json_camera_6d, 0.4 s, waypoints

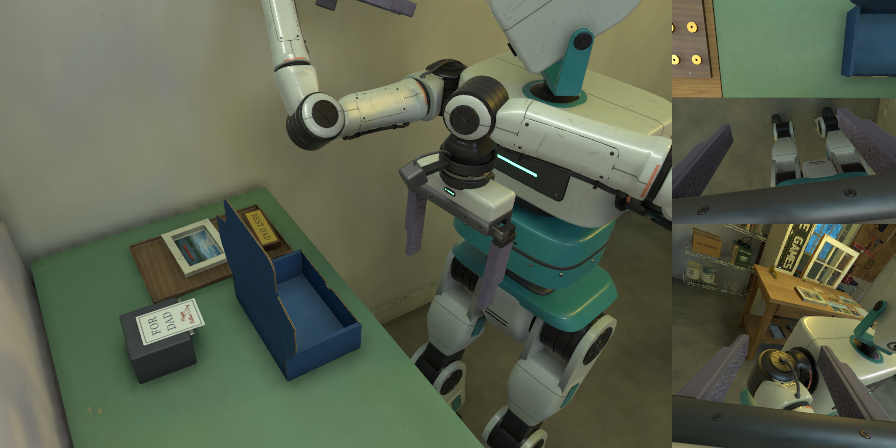R 125 -406 1065, 95 24 22, 11 39 -92, 85. L 161 68 817, 0 78 63, -63 -49 61, 128. Base. Camera 895, 0 -78 -63
{"right": {"position": [0.125, -0.406, 1.065], "rotation": [0.303, -0.891, -0.337, 0.115, 0.385, -0.916], "gripper": 0.085}, "left": {"position": [0.161, 0.068, 0.817], "rotation": [-0.779, 0.393, -0.489, -0.627, -0.490, 0.605], "gripper": 0.128}, "base": [0.000, 0.000, 0.000]}

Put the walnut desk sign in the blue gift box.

{"right": {"position": [0.088, -0.347, 1.025], "rotation": [0.162, -0.907, -0.390, -0.246, 0.345, -0.906], "gripper": 0.074}, "left": {"position": [0.160, 0.067, 0.818], "rotation": [-0.779, 0.394, -0.489, -0.627, -0.489, 0.606], "gripper": 0.128}, "base": [0.000, 0.000, 0.000]}
